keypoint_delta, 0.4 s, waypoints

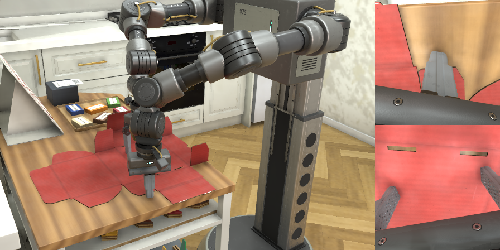R -145 643 1277, 0 100 0, 66 0 75, 110. L -95 644 987, 0 100 0, -97 0 -25, 0. Base. Camera 657, 1 41 91, 100 -1 0

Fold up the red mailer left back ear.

R500513501499500500499500500 L494504506496499498505499500
